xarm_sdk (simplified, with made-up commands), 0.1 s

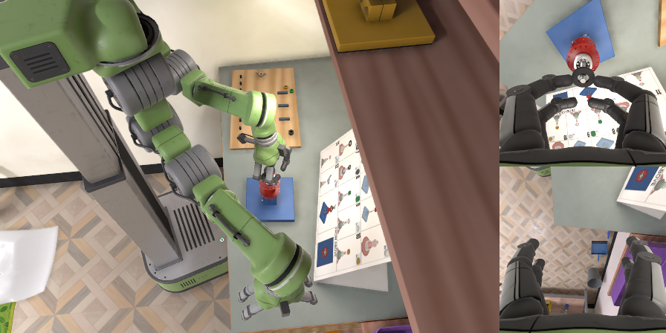R 191 -622 263, 0 0 -100, 98 -18 0, 126, tips 18 -74 147, 18 74 147, -18 74 147, -18 -74 147. L 335 -294 187, 11 -15 -98, 79 62 0, 26, tips 18 21 131, 18 -20 131, -18 -15 129, -18 16 129. Base. Camera 110 -768 1062, 16 51 -85, 92 -38 -5
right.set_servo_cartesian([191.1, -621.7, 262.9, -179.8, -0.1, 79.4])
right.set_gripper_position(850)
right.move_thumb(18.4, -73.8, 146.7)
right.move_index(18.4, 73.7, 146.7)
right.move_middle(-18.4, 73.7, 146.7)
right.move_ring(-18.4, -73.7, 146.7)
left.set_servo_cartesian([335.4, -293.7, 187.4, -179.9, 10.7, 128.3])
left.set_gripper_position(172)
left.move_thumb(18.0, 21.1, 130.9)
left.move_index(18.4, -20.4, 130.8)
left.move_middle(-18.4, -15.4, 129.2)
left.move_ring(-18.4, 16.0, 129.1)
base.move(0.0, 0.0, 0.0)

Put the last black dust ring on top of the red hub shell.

right.set_servo_cartesian([191.5, -622.3, 262.5, -179.8, -0.1, 79.4])
left.set_servo_cartesian([336.2, -294.2, 161.4, -179.9, 10.6, 128.2])
left.set_gripper_position(73)
left.move_thumb(18.1, 19.0, 129.8)
left.move_index(18.4, -15.7, 129.0)
left.move_middle(-18.4, -16.2, 129.3)
left.move_ring(-18.4, 16.0, 129.2)
base.move(0.1, 0.0, 0.0)
